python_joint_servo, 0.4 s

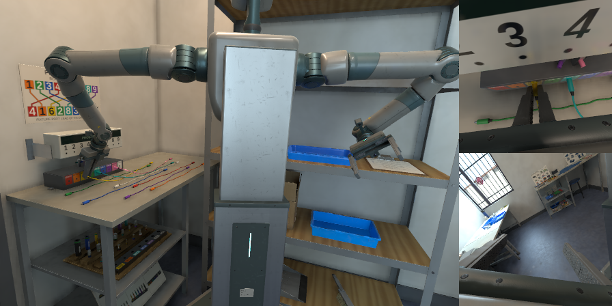R joints 69 110 -134 136 -84 93 -101, -118 -427 1048, -89 31 -33, 45 66 -60, 128. L joints 66 91 -118 102 -147 44 -63, 334 752 848, 19 43 -88, 92 -39 0, 10. Torso joints 851. Base. Camera -889 128 1235, 98 -7 -20, -6 -100 4
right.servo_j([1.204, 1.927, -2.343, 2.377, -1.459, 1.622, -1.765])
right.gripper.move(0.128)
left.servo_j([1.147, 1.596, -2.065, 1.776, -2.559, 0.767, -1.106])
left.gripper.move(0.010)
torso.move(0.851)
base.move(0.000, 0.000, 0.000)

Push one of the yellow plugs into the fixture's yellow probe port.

right.servo_j([1.204, 1.927, -2.343, 2.376, -1.459, 1.622, -1.766])
left.servo_j([1.146, 1.597, -2.066, 1.780, -2.563, 0.769, -1.102])
left.gripper.move(0.022)
